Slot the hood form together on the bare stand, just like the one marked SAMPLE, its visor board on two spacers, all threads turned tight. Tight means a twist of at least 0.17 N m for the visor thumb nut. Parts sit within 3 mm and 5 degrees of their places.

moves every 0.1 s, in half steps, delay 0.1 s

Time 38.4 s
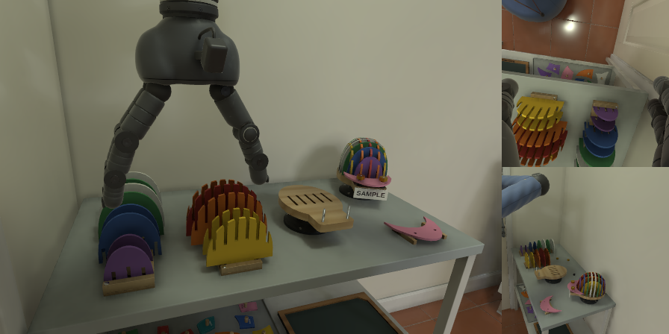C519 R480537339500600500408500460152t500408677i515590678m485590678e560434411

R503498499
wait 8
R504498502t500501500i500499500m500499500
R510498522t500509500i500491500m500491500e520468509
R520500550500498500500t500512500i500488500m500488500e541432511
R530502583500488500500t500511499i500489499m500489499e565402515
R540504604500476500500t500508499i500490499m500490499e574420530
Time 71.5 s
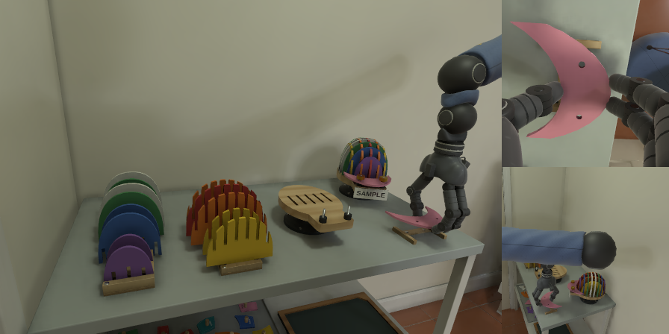C519 R617591427500600500531500405050t500463676i515536678m485536678e709460459

R410432476e408446517
R386440472e383454519
R377452471499500497500e373464517
R376462470e371472512
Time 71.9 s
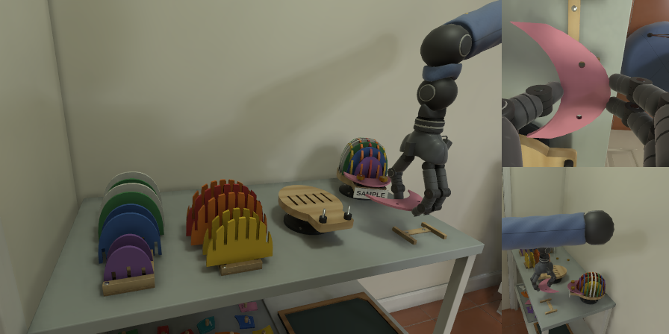C519 R597578422500600500531500405050t500463676i515536678m485536678e689448462

R375470468e371482506
R373476467e369492500
R374484470e376496494
R387494473e391504490
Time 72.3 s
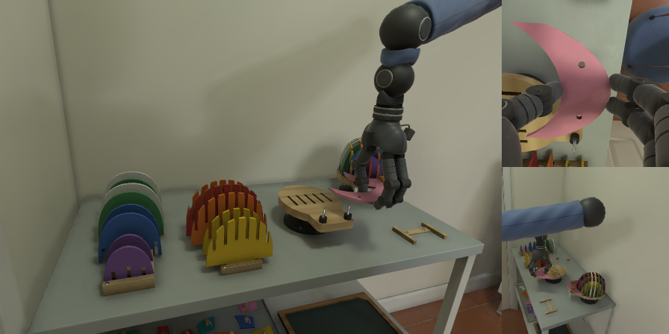C519 R570572416502600500531499405050t500463676i515536678m485536678e659443463

R406504477e413512491
R439514485
R471522492
R491516496
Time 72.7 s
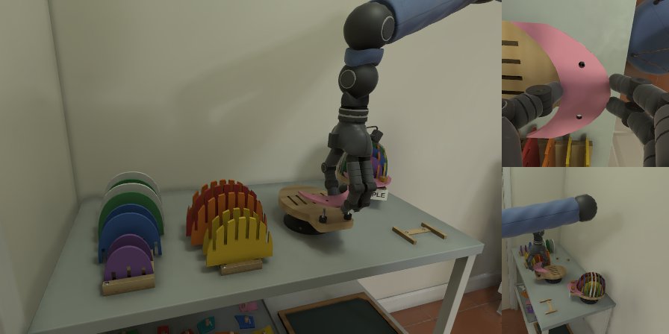C519 R553575412502600500531499405050t500463676i515536678m485536678e638444461

hold
hold
hold
hold
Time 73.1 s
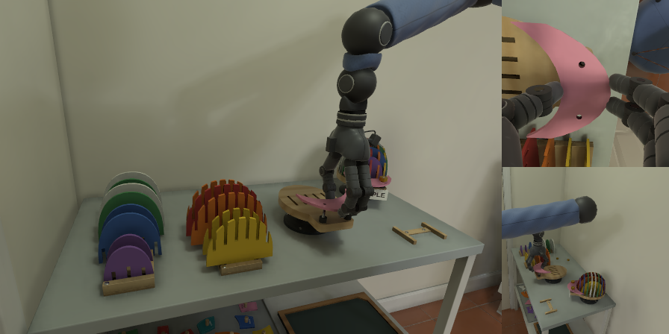C519 R552576412501600500531499405050t500463676i515536678m485536678e636446461

hold
R502500496
R502502496501500498500
R500506496
R497508497
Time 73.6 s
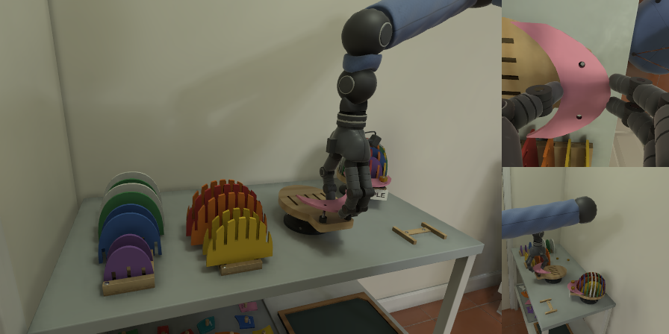C519 R553577412501600500531499405050t500463676i515536678m485536678e636446461

R499508497
R499508497
R499510497
R499510497
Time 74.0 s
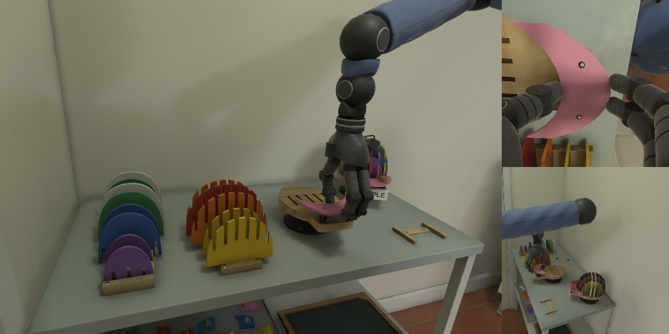C519 R552579411502600500531499405050t500463676i515536678m485536678e635448461

R499510497
R499508497
R499508497
R502508496t500511498i500491499m500491499
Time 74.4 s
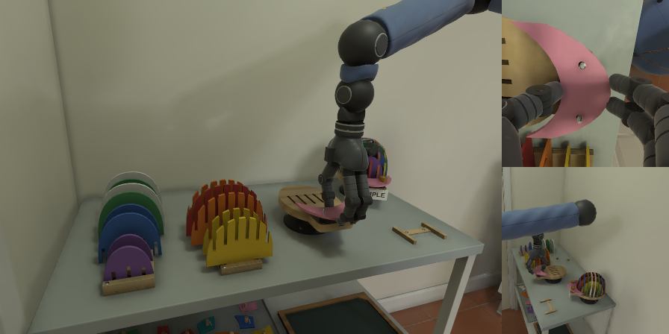C519 R552582411502600500531499405050t500463676i515536678m485536678e635450462

Rt500504500i500497500m500497500
R499500497t500499500i500501500m500501500
Rt500498500i500502500m500502500
Rt500497500i500503500m500503500
Rt500496500i500504500m500504500
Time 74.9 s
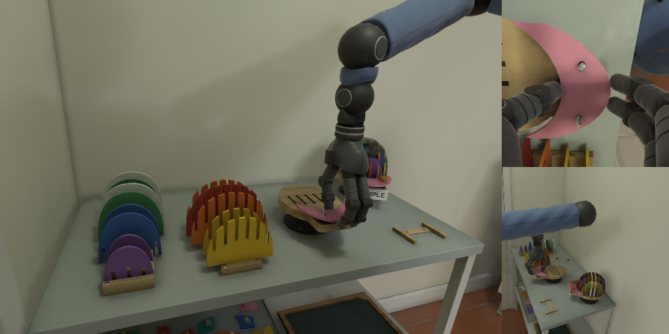C519 R553583411502600500531499405055t500461676i515538678m485538678e635451462

Rt500495500i500505500m500505500
hold
hold
hold
hold
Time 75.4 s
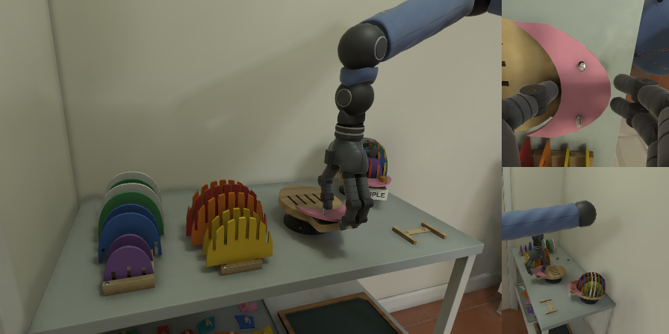C519 R553583411502600500531499405065t500456676i515543678m485543678e635451462

hold
R499472497
R496446500t500504500i500496500m500496500
R480432507500498500500t500512500i500488500m500488500e506452492
R458432517500494500500t500512500i500488500m500488500e490452487
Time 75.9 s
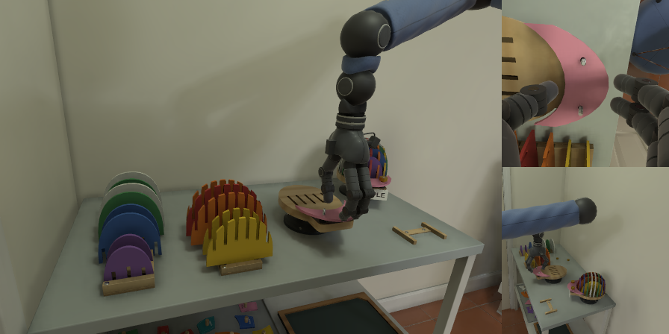C519 R552576412501600500532500405061t500457677i515541678m485541678e636448461

R427434532500492500500t500512500i500488500m500488500e472460484
R407444545500492500500t500501500i500499500m500499500e455466478
R394454550500492500500t500506499i500495499m500495499
R387462554502492501500t500505500i500495500m500495500
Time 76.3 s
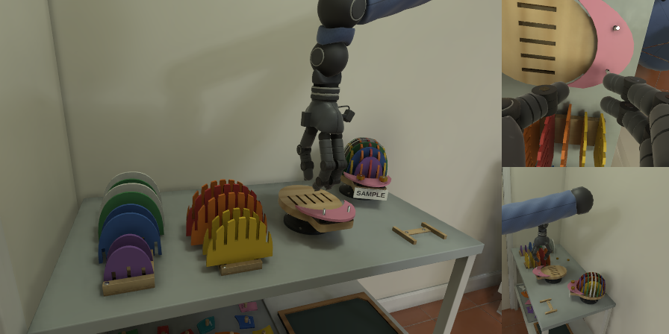C519 R535563420501600500537499407039t500468677i515530678m485530678e630438457

R387474554502492501500t500505500i500495500m500495500
R387482554501490503500t500500501i500500501m500500501
R385492555501490503500t500506499i500495499m500496499
R385500555502492501500t500501500i500499500m500499500e407512462
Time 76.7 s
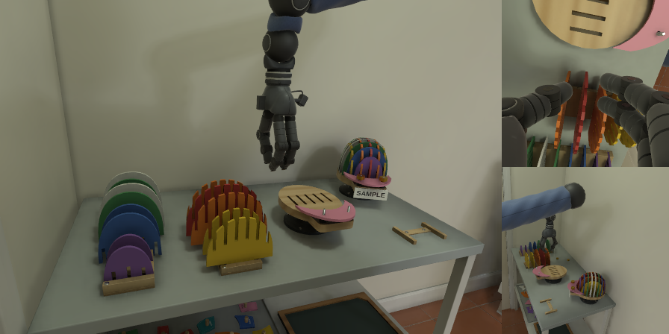C519 R511558432501600499543499410031t500473677i515526678m485526678e614436451

R387512554504492502500t500505499i500496499m500496499e403520458
R387522554503492503500t500498500i500501500m500500501e402532455
R392538554503492503500e399548452
R397550552503492503500e397560447
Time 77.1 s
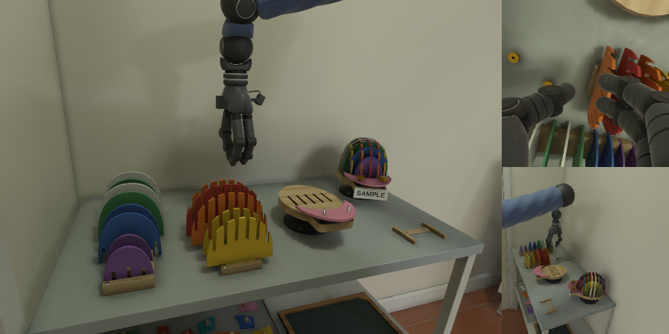C519 R487562444501600499549498413026t500476676i515524678m485524678e593440442

R409572544503492503500
R423588537504492502500
R445600526506494502500
R464604517505496504500
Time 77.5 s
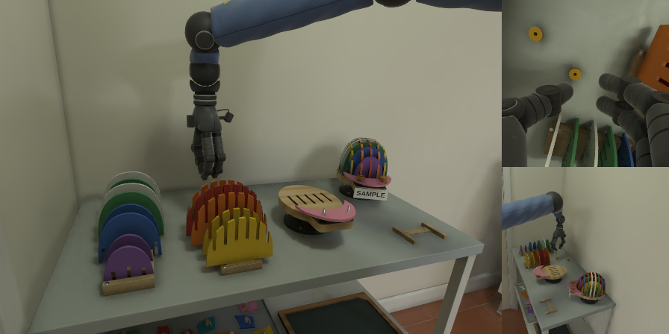C519 R468578453501600498554498416028t500474676i515525678m485525679e572454430

R485586509
R497562501
R504532500
R504508500502500501500
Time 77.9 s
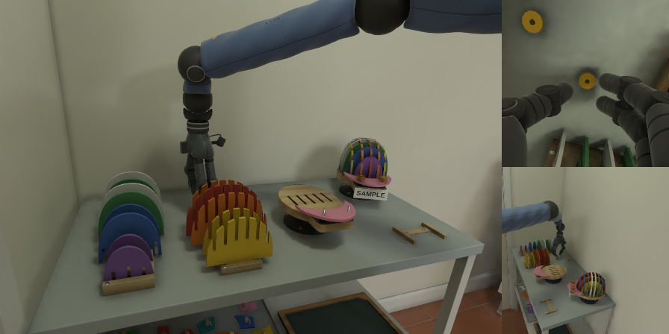C519 R464594455500600499555499416028t500474676i515525678m485525679e565469425

hold
R502500496
hold
hold
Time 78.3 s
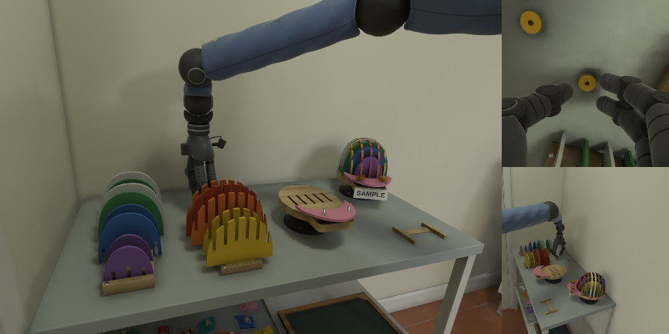C519 R464595455500600500555500416028t500474676i515525678m485525679e565470426

R503498499
R505498498
hold
hold
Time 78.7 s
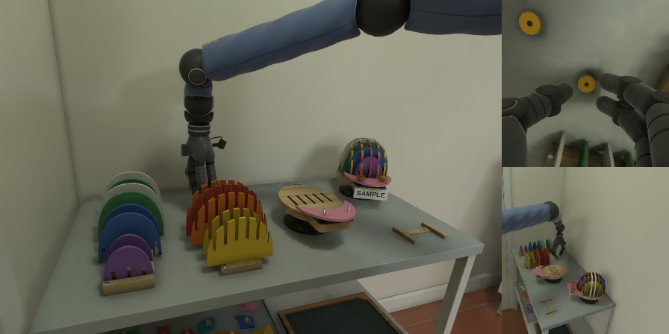C519 R465595455500600500555500416028t500474676i515525678m485525679e565470426

hold
R499508497
R499518497
R501526498
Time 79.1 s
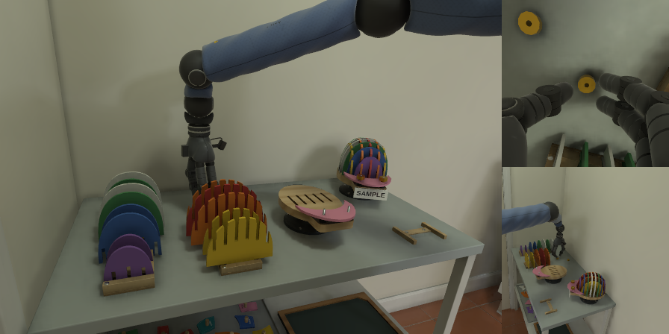C519 R465596455500600500555500416028t500474676i515525678m485525679e565470426

R501526498
R501520498
R503512499
R503506499
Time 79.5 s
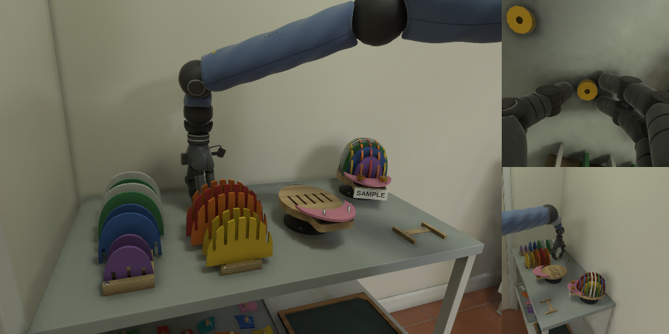C519 R464602455500600500555500416028t500474676i515525678m485525679e564474425

hold
hold
Rt500504500i500496500m500494499
hold
Rt500504500i500496500
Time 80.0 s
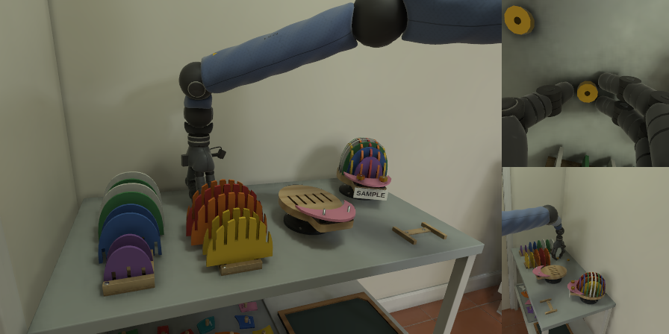C519 R464602455500600500555500416024t500476676i515523678m485522678e564475425

Rt500504500i500496500m500495500
Rt500504500i500496500m500496500
Rt500499500i500496500m500499500
Ri500496500m500501500
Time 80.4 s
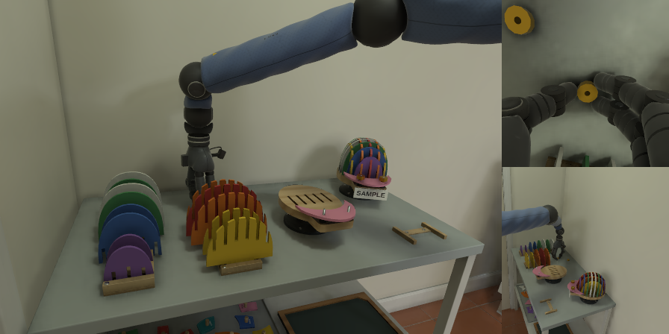C519 R464602455500600500555500416017t500479677i515519678m485518678e564475425

Rt500501500i500501500m500499500
Rt500505499i500499500m500496499
Rt500508498i500496498m500494498
R502492496t500505499i500497499m500496499
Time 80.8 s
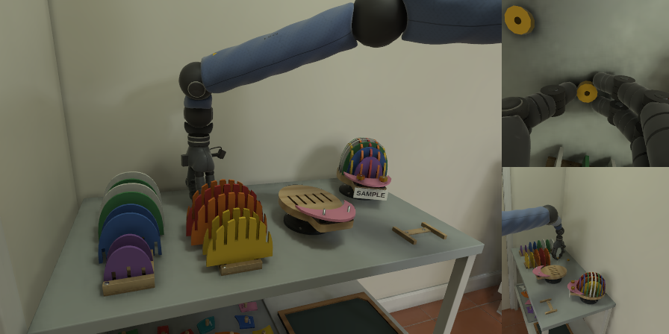C519 R464602455500600500555500416016t500479676i515518678m485518678e564475425

R502482496i500497499m500495499
R503472499t500505498i500497499m500494498
R503466499t500506498i500496499m500493498
R502470496
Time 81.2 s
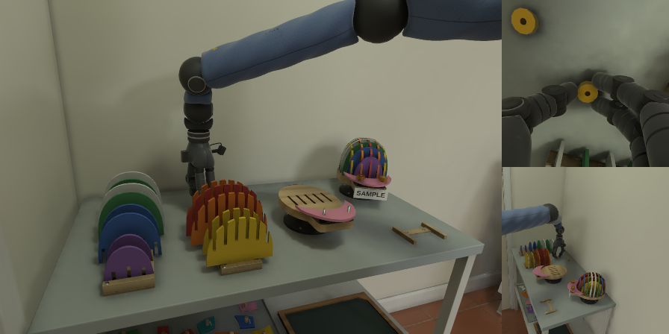C519 R465599455500600500555500416014t500480676i515517677m485518678e564473426

R502482496t500507498i500496499
Ri500496499m500493498
hold
Ri500495498m500492497
R503480499t500507497
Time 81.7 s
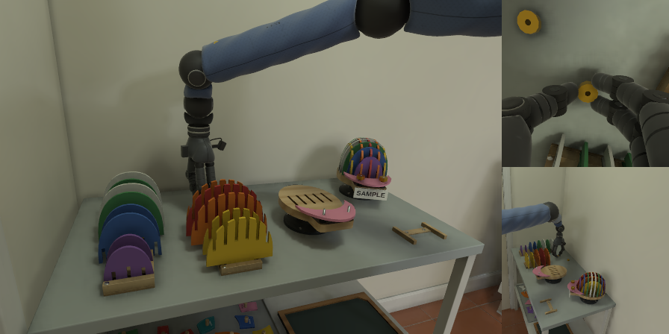C519 R465596455500600500555500416014t500481676i515516678m485518678e565470426

R506452496
R520422489t500508497m500492497
R538398477500498500500
R561394465t500509497m500491497
